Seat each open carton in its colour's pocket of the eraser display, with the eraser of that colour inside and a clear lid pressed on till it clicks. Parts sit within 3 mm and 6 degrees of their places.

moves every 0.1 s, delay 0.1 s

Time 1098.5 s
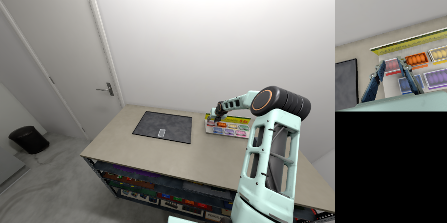C536 R592653420510584553598501481042e576544311

R500520500
hold
hold
R500508500
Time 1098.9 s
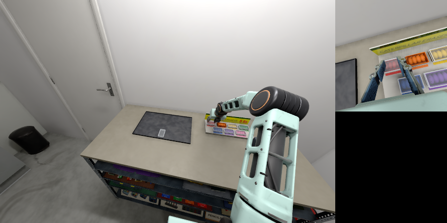C536 R592653420510584554598501481042e576544312

R500499500
R500495500
R500493500
R497490499500499500500
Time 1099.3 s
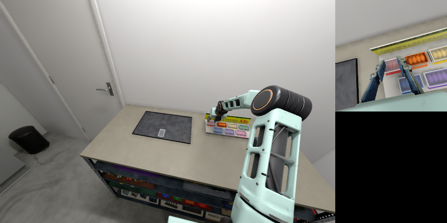C537 R592651419510585552598501481042e576543310

R492489498499496500536
R479489496499491500500
R465492493498485500500
R450495489497479500500
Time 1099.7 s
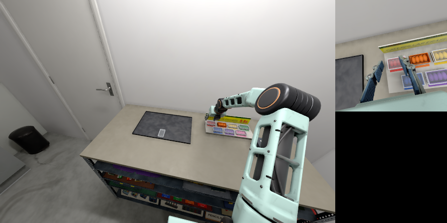C537 R583647417503586551600500494068e577540307

R439497486496474500500
R433500484496471499500e511504496
R430501484496469499500e509508501
R430501484496469499500e503509506
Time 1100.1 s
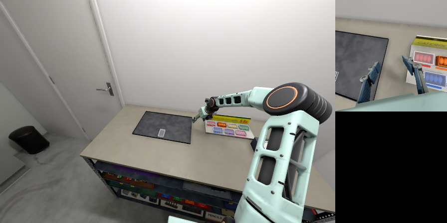C537 R555646411484589544594500534078e580540305

R429500485496470499500e498511511
R429501484496470498500
R431501484497470498500
R430501484497470498500
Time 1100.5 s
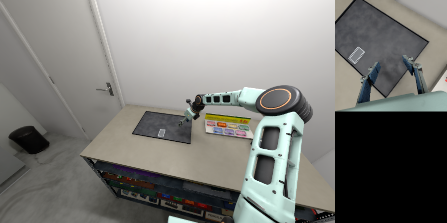C537 R524646404471591528569500573078e577544311

R432502484497470497500
R436505486498472497500
R444509487499476497500
R457511490499481498500e480518517
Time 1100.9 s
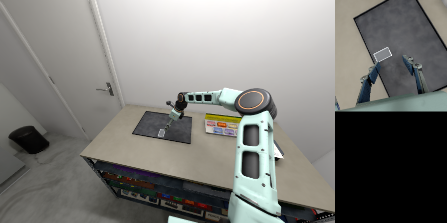C537 R497648398467594512533500594078e565551320

R471511493499487499500e486516513
R485509497500494500500e493510507
R494506499
R499503500500500500500
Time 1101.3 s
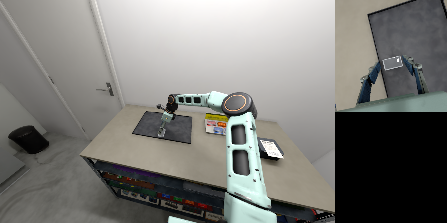C537 R488652396467594507522500598078e561556324

R501501500
hold
hold
R500507501
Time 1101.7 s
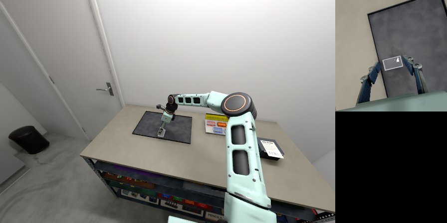C537 R489652396467594507521500598078e561556324

R500513502501501501500
R500515502
R501512501
R500509500
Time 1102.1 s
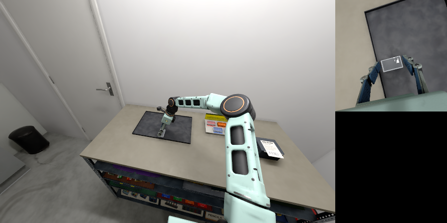C537 R489658396466594508522500597078e561559326

R500505500500500500492
R500502500
hold
hold
